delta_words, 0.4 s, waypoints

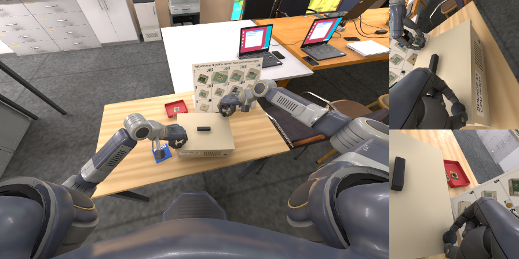R 164 544 450, 0 100 -1, -85 0 52, 8, tips 14 31 124, 16 65 125, 6 43 73, -10 40 65, -21 39 59. L -70 543 265, 0 100 0, -89 0 -46, 7, tips 20 -31 124, 15 -62 125, 6 -44 70, -10 -40 62, -21 -40 57. Base. Head -2 57. Camera 672, 0 84 54, 100 0 0

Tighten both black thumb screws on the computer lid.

R left 1 cw 14 close 8t505521492i503480493m500500496r500500496l501501496 L up 1 cw 14 close 7t495480493i504523491m500500496r500500496l500500498 B500500500 E500500
